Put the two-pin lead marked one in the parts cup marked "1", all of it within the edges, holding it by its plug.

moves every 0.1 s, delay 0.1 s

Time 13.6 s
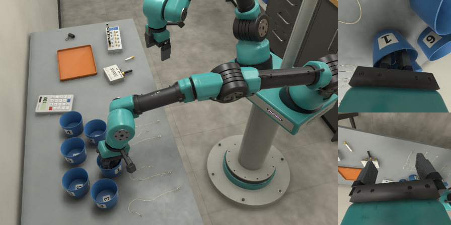C548 R485694506501600501559500420094 L442735398467594487418465454017

L500498500
L502494501
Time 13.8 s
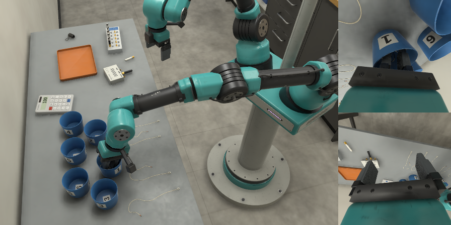C548 R485694506501600501559500420094 L442735398467594487418465454017

L505487502
L508478503
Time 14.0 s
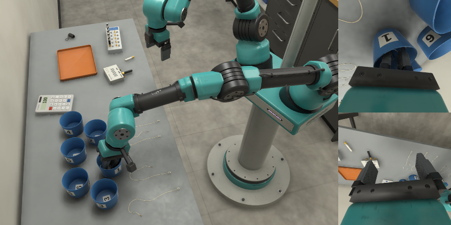C548 R485694506501600501559500420094 L443732399467594487418465454017

L511471504
L515465505
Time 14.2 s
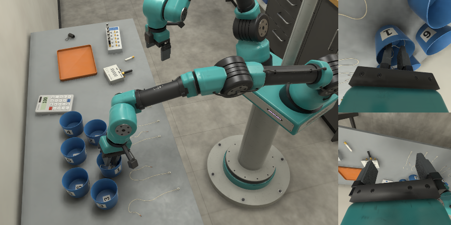C548 R485694506501600501559500420094 L445726400467594487418465454017

L519463507500500500519
L523465509
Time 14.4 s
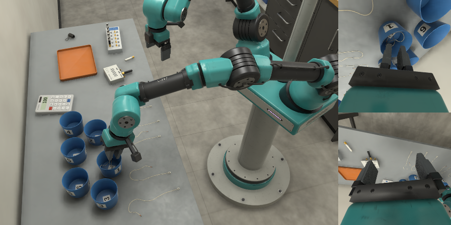C548 R485694506501600501559500420094 L449718401467593487418465454020

L525471509500500500528
L525477509
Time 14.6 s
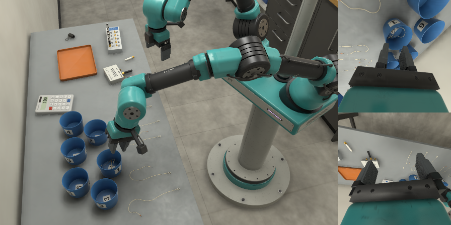C548 R485694506501600501559500420094 L455711403467593487418464454038

L520485508500500499513
L514491505
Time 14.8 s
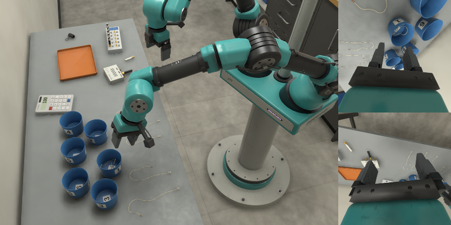C548 R485694506501600501559500420094 L459708405467593486418465454051

L508497503
hold
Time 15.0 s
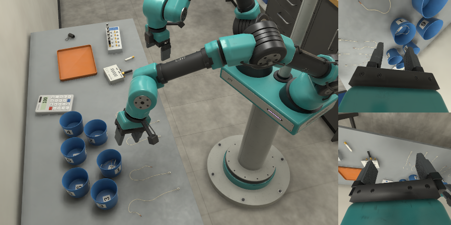C548 R485694506501600501559500420094 L461707406467594487418465454051

hold
hold
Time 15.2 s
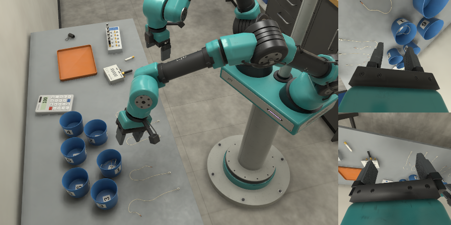C548 R485694506501600501559500420094 L461707406467594487418465454051

hold
hold
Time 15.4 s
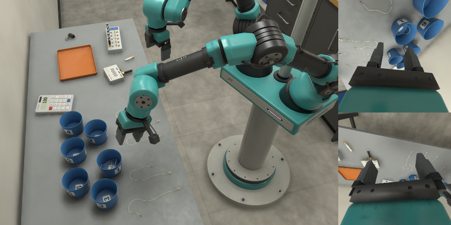C548 R485694506501600501559500420094 L461707406468594487418465454051

hold
hold
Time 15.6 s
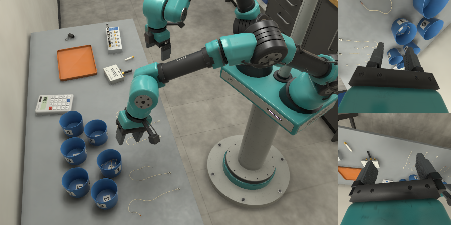C548 R485694506501600501559500420094 L461707406468594487418465454051

hold
hold
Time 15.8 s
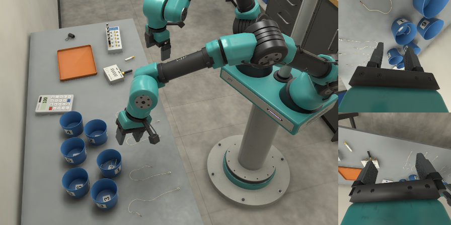C548 R485694506501600501559500420094 L461707406468594487418465454051

hold
hold
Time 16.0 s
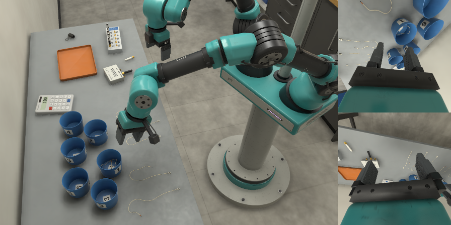C548 R485694506501600501559500420094 L461707406468594487418465454051

hold
hold
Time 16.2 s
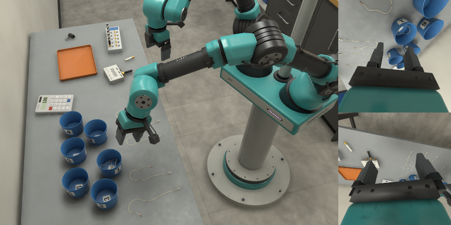C548 R485694506501600501559500420094 L461707406468594487418465454051

done
